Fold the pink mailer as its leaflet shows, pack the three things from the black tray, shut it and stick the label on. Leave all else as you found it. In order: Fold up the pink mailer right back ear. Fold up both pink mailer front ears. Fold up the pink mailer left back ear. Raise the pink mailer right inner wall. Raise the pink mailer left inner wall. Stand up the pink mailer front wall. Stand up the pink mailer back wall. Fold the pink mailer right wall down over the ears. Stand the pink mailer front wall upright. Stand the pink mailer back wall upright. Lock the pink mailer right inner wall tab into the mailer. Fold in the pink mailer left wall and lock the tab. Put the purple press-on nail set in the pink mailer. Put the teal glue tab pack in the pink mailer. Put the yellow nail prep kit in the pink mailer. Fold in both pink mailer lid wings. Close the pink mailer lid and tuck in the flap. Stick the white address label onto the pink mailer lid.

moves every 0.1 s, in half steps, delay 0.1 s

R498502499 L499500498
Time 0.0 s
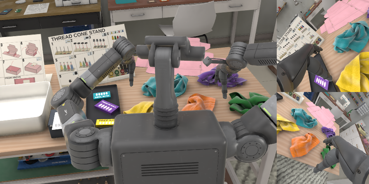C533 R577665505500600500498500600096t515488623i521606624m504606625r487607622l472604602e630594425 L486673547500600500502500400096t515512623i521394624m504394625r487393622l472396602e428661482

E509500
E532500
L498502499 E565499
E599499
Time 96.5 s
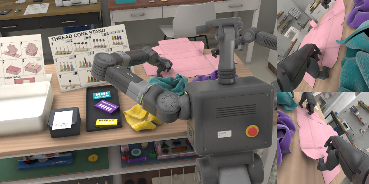C533 R607699625488598518413481546028t515518606i516578607m506544574r490540566l479539559e689664553 L528711611501598517434514426029t516484607i516423608m506456574r490460566l478461560e459650530

R449478489503502509500t504499500
R453478492504512513500t501498500e489482506
R451486492504522515500t500498500 Lt501501500
R453502492500528512500t499498500 Lt500502500
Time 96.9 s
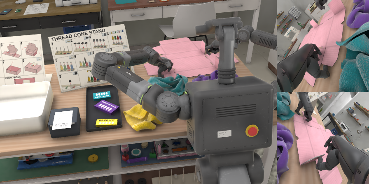C533 R596694624484597520416476549028t520518606i516578607m506544574r490540566l479539559e686661555 L529711611502598517434514426027t520482606i516423608m506456574r490460566l478461560e459650530

R454518494496530510500t498498500 Lt499502500
R456530497492528509500t498498500 Lt498502500
R460536497490528510500t498498500 Lt497502500
R466542496490522510500t498499499 Lt497502500
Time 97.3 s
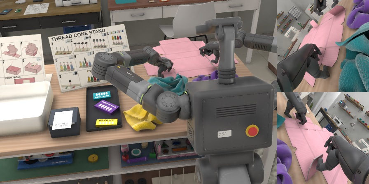C533 R587697623481596520429472565030t518516607i516578607m506544574r490540566l479539559e682659558 L529711611502598517434514426028t518483606i516423608m506456574r490460566l478461560e459649530

R470544495492518513500e483516515
R477544494494512513500e486516512 Lt498502500
R483544495494508511500t499499499e490522509
R489530496
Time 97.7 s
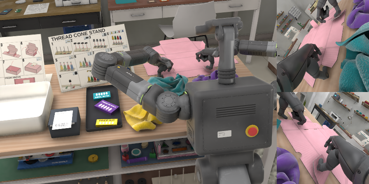C533 R582705622476595518439471573029t516516607i516578607m506544574r490540566l479539559e679662561 L529711611502598517434514426029t516484607i516423608m506456574r490460566l478461560e459650530

R496518497
R500514498498500500500t501498500
R500514500 Lt500500499
Rt502497500 Lt501500499
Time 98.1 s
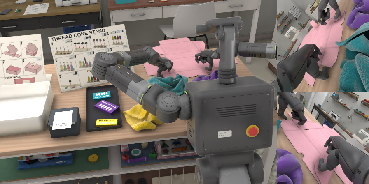C533 R580707622474595516440471575028t514517606i516578607m506544574r490540566l479539559e678664561 L529711611502598517434514426030t515485607i516423608m506456574r490460566l478461560e459649530

hold
L502502500
Rt503497500 L506502501
L508498501
L508490501505500497500
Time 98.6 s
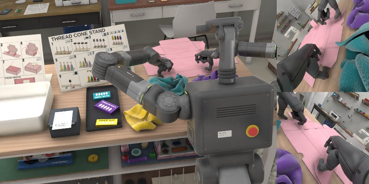C533 R580707622474595516440471575029t515517607i516578607m506544574r490540566l479539559e678664561 L529711611502598517434514426029t515484607i516423608m506456574r490460566l478461560e460649530

L508480501507500495500
Rt503497500 L510470502507500495500t502499499
Rt504497500 L514464502505500495500
L524458502
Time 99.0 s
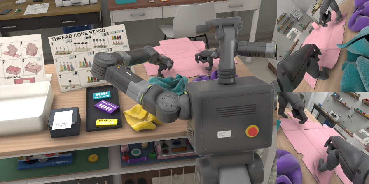C533 R580707622474595516440471575029t515516607i516578607m506544574r490540566l479539559e678664561 L530708611503598520434517427031t515485607i516423608m506456574r490460566l478461560e459649529

L532454503
L542454505t503498499
Rt505497500 L545462508t503498499
L547468508505500497500
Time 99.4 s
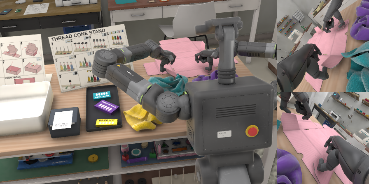C533 R580707622474595516440471575029t515516607i516578607m506544574r490540566l479539559e678664561 L534699612505598521435519427030t515485607i516423608m506456574r490460566l478461560e461646530

L549478508507494493500
L551484511510484490500
L551492511506474487500e533476522
L549506512502472488500e536486528
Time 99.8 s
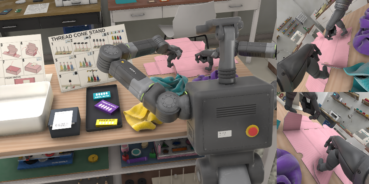C533 R581707623474595516440471575029t516516607i516578607m506544574r490540566l479539559e678664561 L544694614507597524438524425028t517483606i516422608m506456574r490460566l478461560e465643534

L545520512498470488500e539498535
L541534511496470487500t500501500
L535540510494472485500
L531544507496480485500t499501500
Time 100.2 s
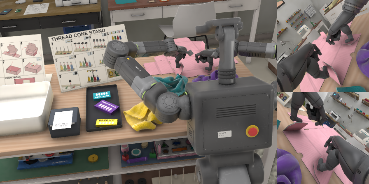C533 R581707623474595516440471575029t516516607i516578607m506544574r490540566l479539559e678664561 L553697617510596526456528414028t517483606i516422608m506456574r490460566l478461560e472642540

L525546506498486486500t499501500
L520546503498490487500t499501500
L514540502498494489500
L508524501
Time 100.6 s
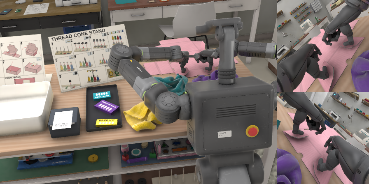C533 R581707623474595516440471575029t516516607i516578607m506544574r490540566l479539559e678664561 L558705618517595525469529409029t516484607i516422608m506456574r490460566l478461560e475650546

R501506496502500500500 L500502498t500501500e506494501
R509488497505500497500 L494484497503502507500e501472492
R522466502508496491500 L485462495504504511500
R538448504511492486500 L467448490505508517500t500501500
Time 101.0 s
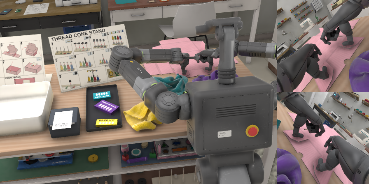C533 R581706622475595516440471574031t519515607i516578607m506544574r490540566l479539559e679663561 L559706619517595525470529409029t516484607i516422608m506456574r490460566l478461560e476650546

R550448504511488486500t498500500 L452448486505512517500
R562464504508486487500t497502499e531478471 L438464481504516515500
R566476507506484491500e531490473 L434476483500516510500t500499500
R559470508505488493500e527486474 L439472488500512510500
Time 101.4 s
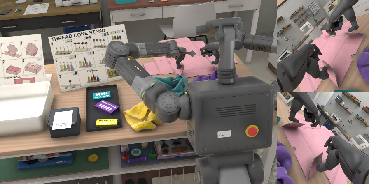C533 R591697624482596521432472568031t518514607i516578607m506544574r490540566l479539559e683659557 L550697616509596527460528413030t516484607i516422608m506456574r490460566l478461560e471642539

R548462506503492492500t499500500e517488483 L453462490501508508500
R530448503503494494500e508480487 L469450491501506506500
R518456499e498486498 L481456493
R506474499 L492474497
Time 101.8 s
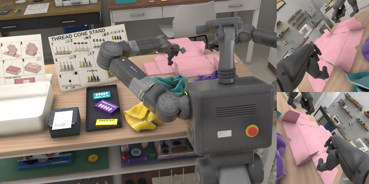C533 R601690625485596523426474562030t516516607i516578607m506544574r490540566l479539559e688656552 L540689615506596527453526416029t516483607i516422608m506456574r490460566l478461560e465639531

R502496498500500500500 L498494498t500501500
hold
hold
hold
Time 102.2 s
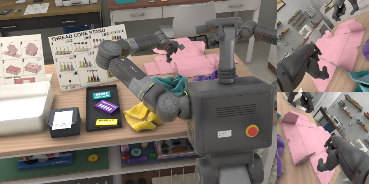C533 R602686626485596523426474562030t516516607i516578607m506544574r490540566l479539559e688655552 L539686614505596526452526416030t516484607i516422608m506456574r490460566l478461560e465637530

hold
hold
L498504498
hold
hold
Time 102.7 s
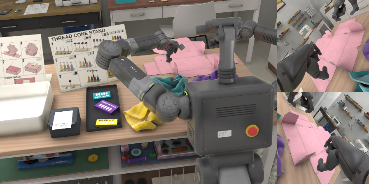C533 R602686626485596523426474562030t516516607i516578607m506544574r490540566l479539559e688655552 L539686614505596526452526416030t516484607i516422608m506456574r490460566l478461560e465637530

hold
R475502514501494494500 L488502524503504505500
R450504532504490489500 L473504554505506509500
R423506550505484485500 L460510582506508511500e525512535
R413508556505482483500 L453516596506510513500e526520539
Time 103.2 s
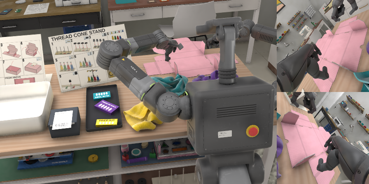C533 R598686628488597523423476559030t516516607i516578607m506544574r490540566l479539559e683654556 L537686619503596528450526417030t516484607i516422607m506456574r490460566l478461560e466638532

R411512558505482483500 L453522599506510515500e534526548
R416522555507484485500 L455534598505510517500
R435546546504490489500 L460550593505508517500
R453564537503494494500e437526526 L462558591503508517500
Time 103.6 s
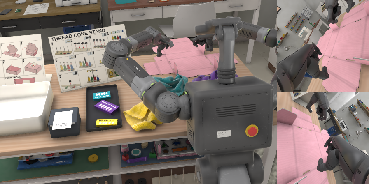C533 R581689640496597525414484549030t516516607i516578607m506544574r490540566l479539559e663654568 L528690639496595530442522421030t516484607i516422607m506456574r490460566l478461560e472643540

R471580528e456532519 L465562589503508519500
R478580523 L467564588503508519500
R485570516 L474564567502506514500
R490554509 L482556544501504508500
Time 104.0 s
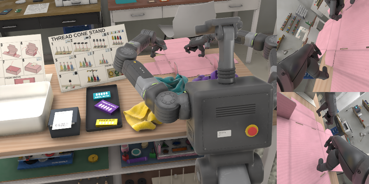C533 R574701646498597526412486546030t516516607i516578607m506544574r490540566l479539559e653660572 L521700655488594532436517425030t516484607i516422607m506456574r490460566l478461560e482656552

R496536501 L491532519
R500526498 L497512504
hold
R502516498
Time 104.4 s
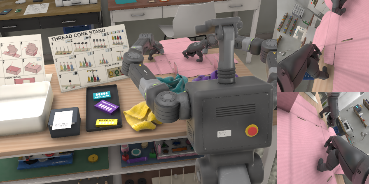C533 R572710648498596526412486546030t515516607i516578607m506544574r490540566l479539559e652664573 L517709663484593532434514426030t516484607i516422607m506456574r490460566l478461560e488663556

hold
hold
hold
Rt502499500
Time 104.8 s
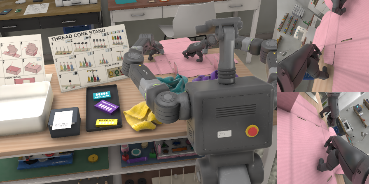C533 R572710648499597526412486546029t515516607i516578607m506544574r490540566l479539559e651665573 L517709663484593532434514426030t516484607i516422608m506456574r490460566l478461560e488663556

hold
L502498500
R500516498
hold
Rt502499501
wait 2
L502508498
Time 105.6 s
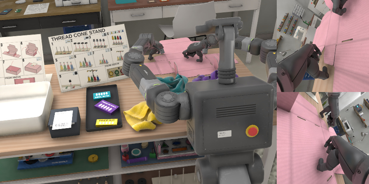C533 R572710648499597526412487546029t516516607i516578607m506544574r490540566l479539559e651665573 L517709664484593532434514426030t516484607i516422608m506456574r490460566l478461560e488663556

L506512499
L510512500
Rt502498500 L512504500
L510502500
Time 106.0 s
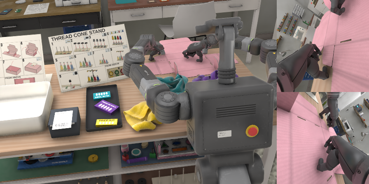C533 R572710649499597526412487546029t516516607i516578607m506544574r490540566l479539559e651665573 L519711664484593533434514426030t516484607i516422607m506456574r490460566l478461560e489664557

L510502500
hold
L504500499
Rt502498501 L504492499502500498500t501499500
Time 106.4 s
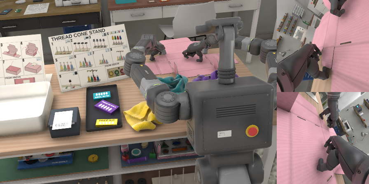C533 R572710649499597526412487546029t516516607i516578607m506544574r490540566l479539559e651665573 L520711664484593532434514426030t515485607i516422608m506456574r490460566l478461560e490664557

L504484499505500497500
L506478499507500497500
L508478499505498497500
Rt502499500 L510478500t502498499
